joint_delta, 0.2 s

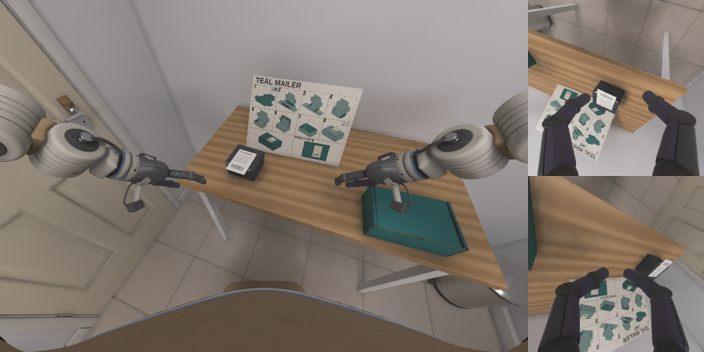R joints 104 62 -103 134 -56 -8 67, 375 -223 1041, 36 39 -85, -12 92 38, 21, tips 0 -19 146, 0 19 147. L joints 100 59 -96 134 -59 -9 69, 376 209 1041, 35 -40 -85, 13 92 -38, 78, tips 0 48 146, 0 -47 147. Torso joints 570. Base. Head 0 52. Camera 92 0 1433, 62 0 -79, 0 -100 0

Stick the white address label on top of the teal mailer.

Rt500500500i500500500 L465521504470553511462477t500488500i500511500 B500500500
